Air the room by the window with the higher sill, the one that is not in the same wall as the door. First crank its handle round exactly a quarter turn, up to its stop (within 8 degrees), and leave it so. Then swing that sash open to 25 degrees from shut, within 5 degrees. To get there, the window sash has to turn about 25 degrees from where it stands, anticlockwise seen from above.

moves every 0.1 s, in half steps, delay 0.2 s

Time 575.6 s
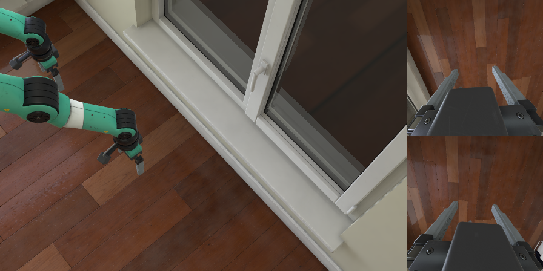C566 R460870389500600500564500424080e417766383 L396870457500600500565500424080e353766455

hold
B502499500
B509497500
B519494500
B529491500
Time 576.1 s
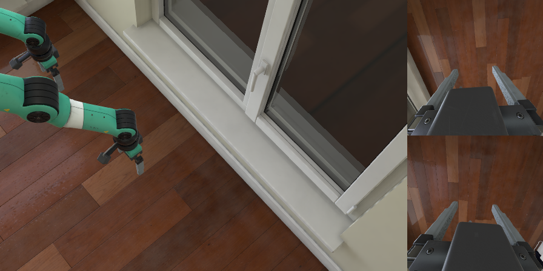C566 R460870389500600500564500424080e417766383 L396870457500600500565500424080e353766455

B537488501
B545486501
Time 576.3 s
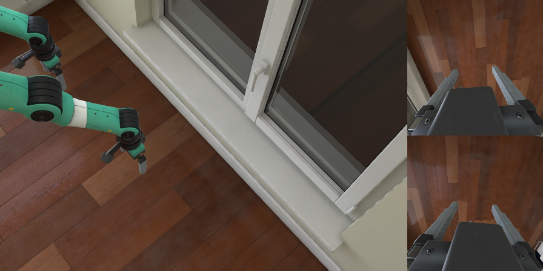C566 R463870390500600500564500424080e420766385 L399870459500600500565500424080e356766456

B553484501
B559482500
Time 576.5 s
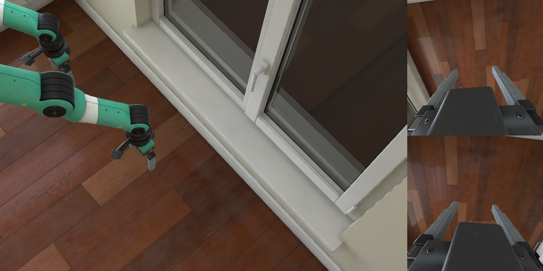C566 R468870392500600500564500424080e427766388 L404870461500600500565500424080e363766459

B563480501
B566479501
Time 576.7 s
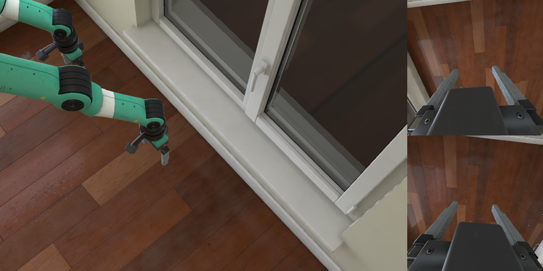C566 R480870398500600500565500424080e437766392 L416870466500600500565500424080e373766464

B568478501
B569478501
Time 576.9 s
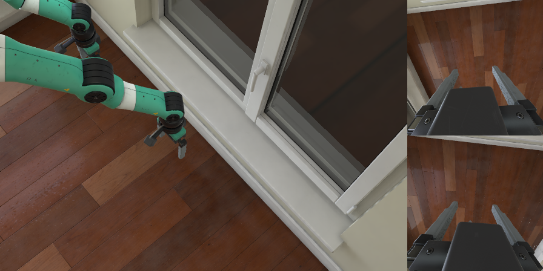C566 R493870403500600500565500424080e450766397 L429870471500600500565500424080e386766469

B569478501
B567479501
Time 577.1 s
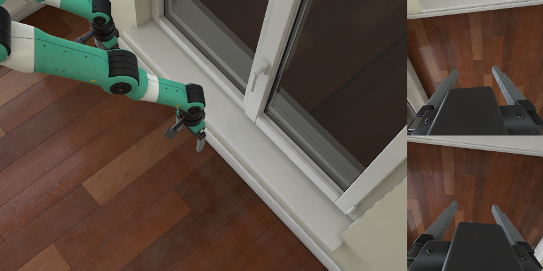C566 R506870409500600500565500424080e463766403 L443870477500600500565500424080e399766475

B563480501
B558482501
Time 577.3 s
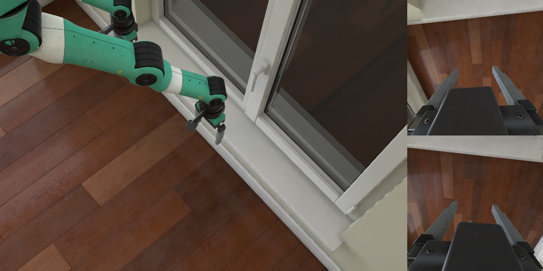C566 R517870413500600500565500424080e477766409 L453870481500600500565500424080e413766480

B552484500
B545486500
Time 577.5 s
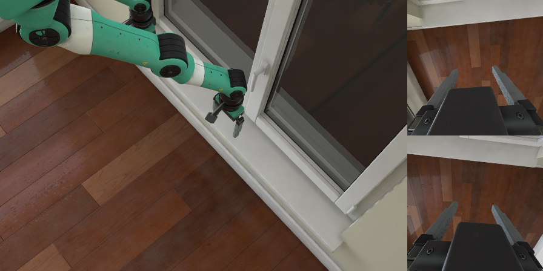C566 R533870421500600500565500424080e490766415 L469870489500600500565500424080e426766486

B537488500
B529491501
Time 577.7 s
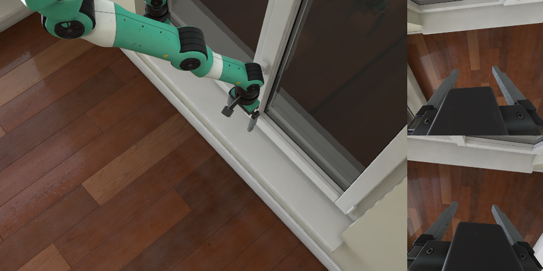C566 R544870425500600500565500424080e501766420 L480870493500600500565500424080e436766491

B519494501
B509497500
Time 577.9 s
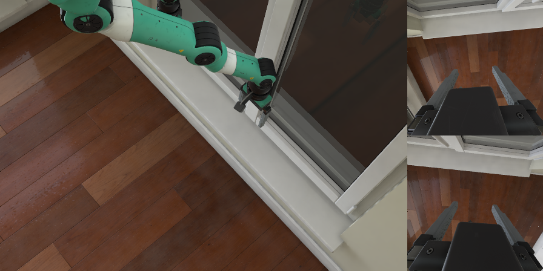C566 R552870429500600500565500424080e509766423 L488870497500600500565500424080e444766494

hold
hold
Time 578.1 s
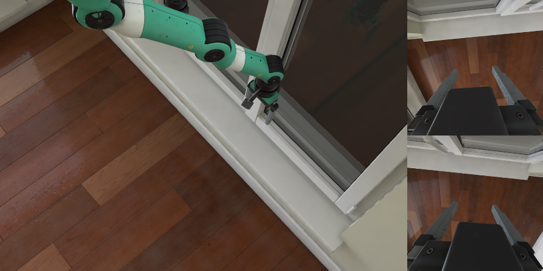C566 R557870431500600500565500424080e513766425 L492870499500600500565500424080e449766496

hold
hold
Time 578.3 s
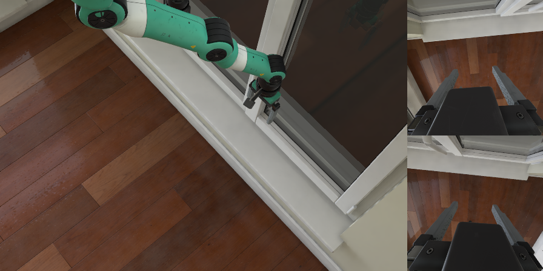C566 R557870431500600500565500424080e514766425 L493870499500600500565500424080e449766496

hold
R500502500e500502500 L500502500e500502500
R500510500e500510500 L500510500e500510500
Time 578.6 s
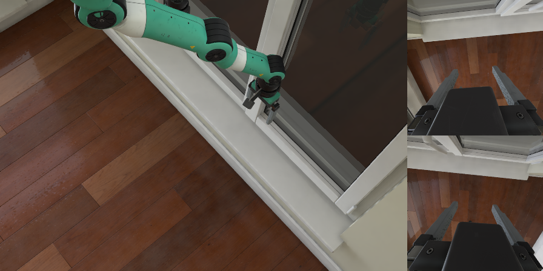C566 R557870431500600500565500424080e514766425 L493870499500600500565500424080e449766496

R500520500e500520500 L500520500e500520500
R500530500e500530500 L500530500e500530500
R500538500e500538500 L500538500e500538500
